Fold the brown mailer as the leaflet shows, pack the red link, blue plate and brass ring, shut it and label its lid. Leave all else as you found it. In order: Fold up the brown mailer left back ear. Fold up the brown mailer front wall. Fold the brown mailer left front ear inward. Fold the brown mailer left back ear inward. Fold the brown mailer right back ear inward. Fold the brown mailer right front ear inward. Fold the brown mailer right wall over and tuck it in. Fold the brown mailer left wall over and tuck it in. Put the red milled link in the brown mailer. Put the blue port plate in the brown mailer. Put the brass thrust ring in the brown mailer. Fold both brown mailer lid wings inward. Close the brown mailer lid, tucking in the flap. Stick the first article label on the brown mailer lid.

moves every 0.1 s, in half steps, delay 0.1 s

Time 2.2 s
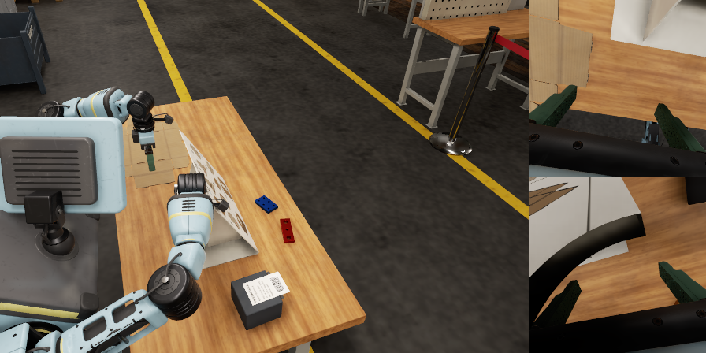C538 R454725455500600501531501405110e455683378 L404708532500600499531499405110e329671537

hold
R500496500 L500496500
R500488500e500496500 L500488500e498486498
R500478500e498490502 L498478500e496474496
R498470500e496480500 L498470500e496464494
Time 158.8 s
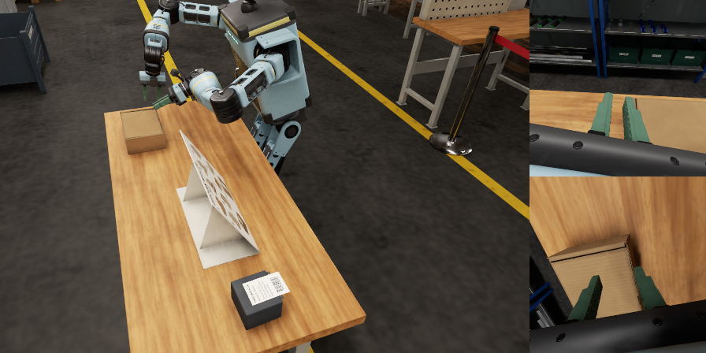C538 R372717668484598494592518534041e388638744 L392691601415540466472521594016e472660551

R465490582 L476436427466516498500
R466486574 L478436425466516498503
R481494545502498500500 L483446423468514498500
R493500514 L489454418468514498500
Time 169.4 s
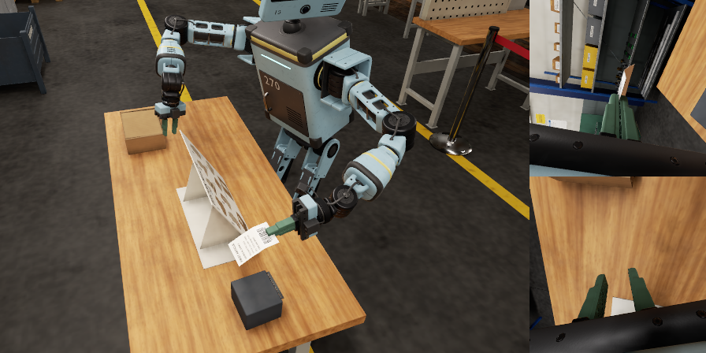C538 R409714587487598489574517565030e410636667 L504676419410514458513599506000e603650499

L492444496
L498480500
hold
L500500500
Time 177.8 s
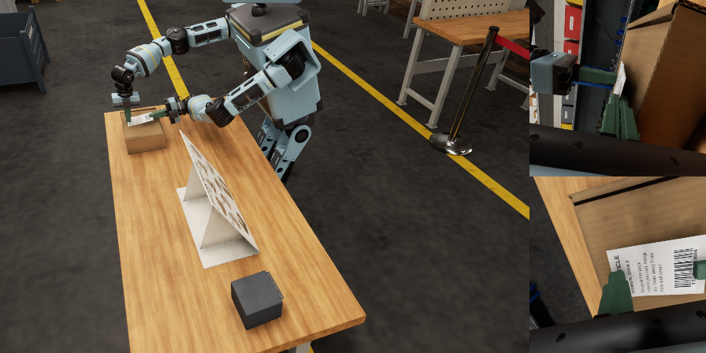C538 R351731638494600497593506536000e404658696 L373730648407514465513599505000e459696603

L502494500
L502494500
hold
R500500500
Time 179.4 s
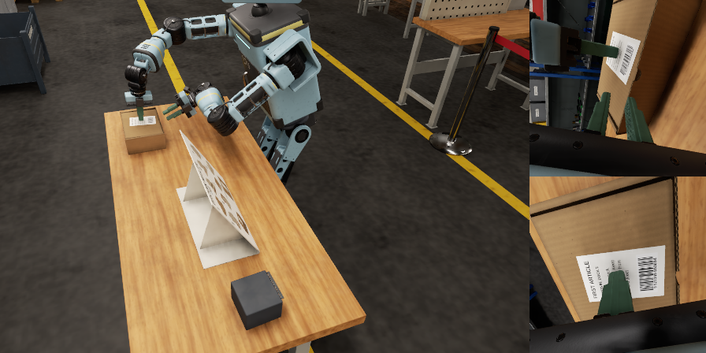C538 R364731643494600497593507536000e399651711 L393725642415541467538591514022e464696586

R500490498 L500502498500500500524
R518490505 L507484488
R541498516 L520458471500500500540e502480462
R541512516 L527444456500500500530e505474450
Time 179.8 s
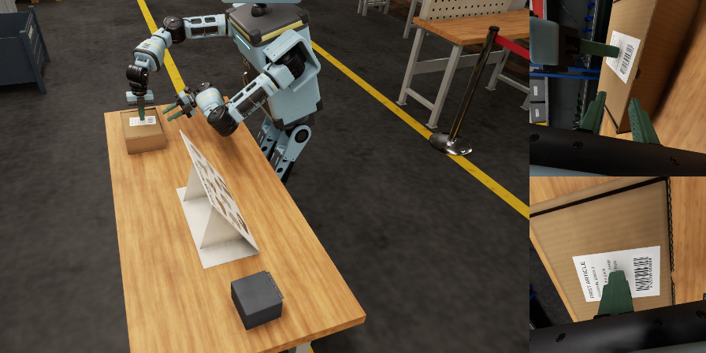C538 R366730644494600497593507536000e398650712 L393724641415541468538591514040e464696585

R518518507 L527444456e509476449
R502490502 L518462469e506484468
R498450504502500500521 L507484486
R493428516
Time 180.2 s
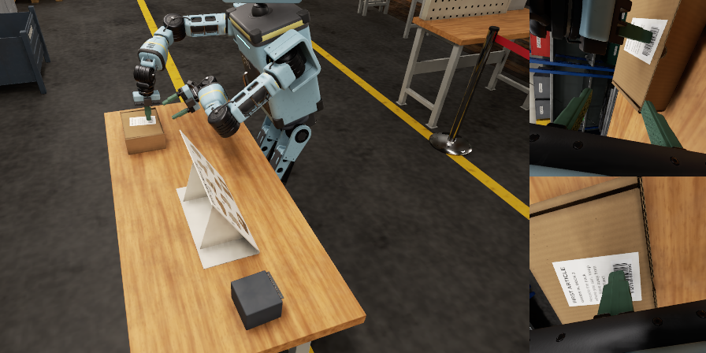C538 R372731646494600497593507536000e398649716 L399713632415541468538591514070e465691575

R492430533500500500540
R491442545500500498530
R489448551500500500540
R487450553
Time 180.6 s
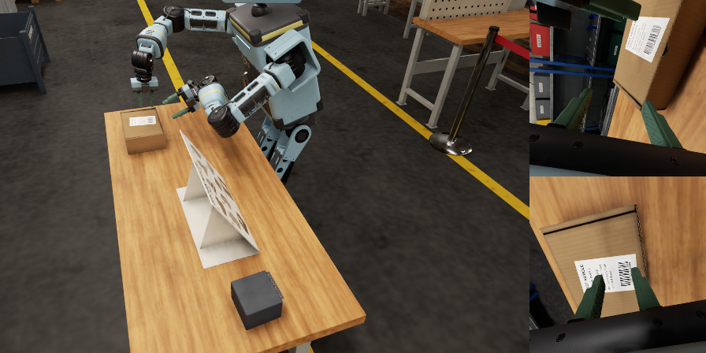C538 R370716652494600498593507536045e397640724 L399712632415541468538591514070e465691575

R487450555
R492466539
R497486514
hold
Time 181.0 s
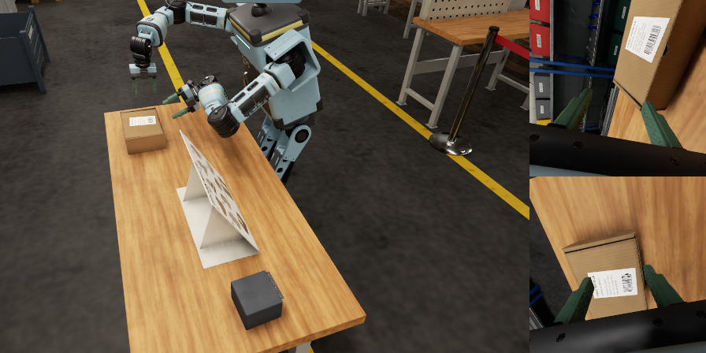C538 R367706663493600497593508536070e398635735 L399712632415541468538591514070e465691575

R500500498
hold
hold
hold
R500502502
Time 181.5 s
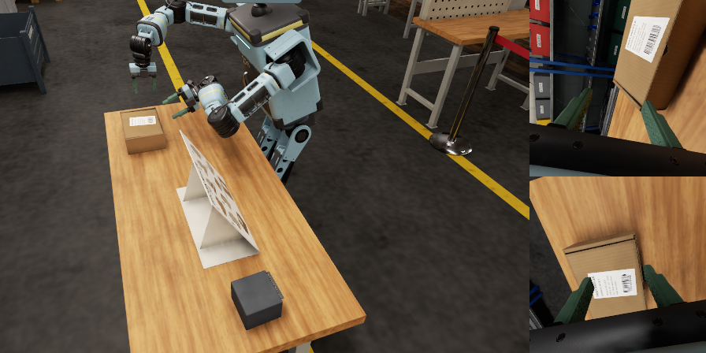C538 R367706663493600498593507536070e398635735 L399712632415541468538591514070e465691575

hold
hold
hold
hold
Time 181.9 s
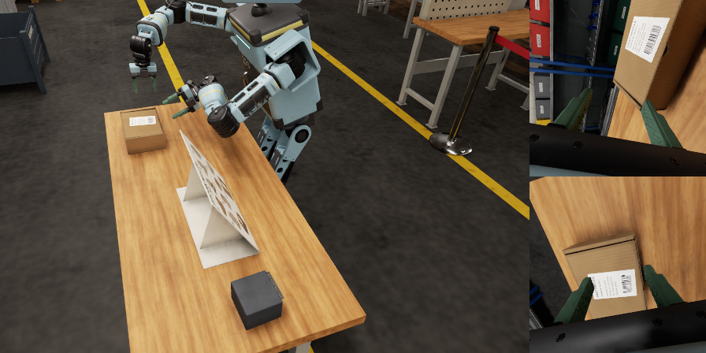C538 R367706663493600498593507536070e398635735 L399712632415541468538591514070e465691575

hold
hold
hold
hold
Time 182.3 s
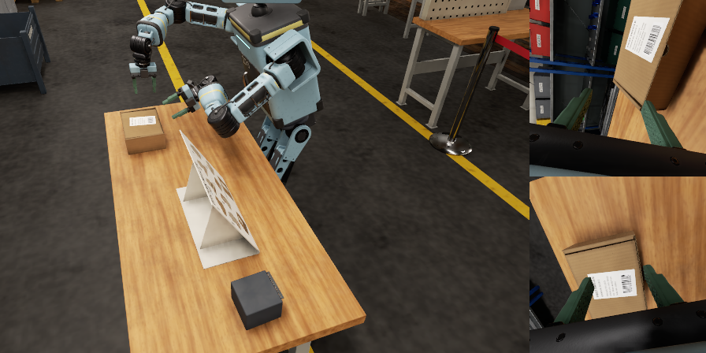C538 R367706663493600498593507536070e398635735 L399713632415541468538591514070e465691575

hold
hold
hold
hold
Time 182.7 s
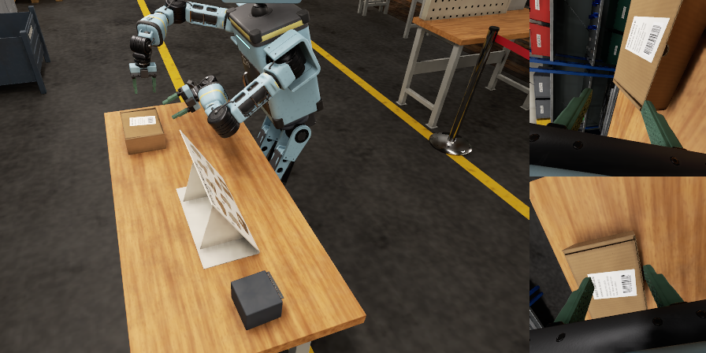C538 R367706663493600498593507536070e398635735 L399713632415541468538591514070e465691575

done
